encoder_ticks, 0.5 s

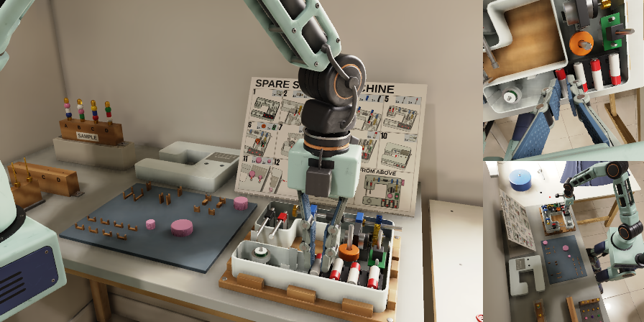R joints 56 38 20 105 -18 40 -42, 393 -317 73, 0 1 -100, 26 -97 -1, 13. Torso joints 360. Base. Camera -104 -544 449, 74 56 -37, 60 -80 -2
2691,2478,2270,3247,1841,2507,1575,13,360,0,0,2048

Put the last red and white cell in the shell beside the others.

2688,2485,2267,3246,1839,2502,1577,0,360,0,0,2048
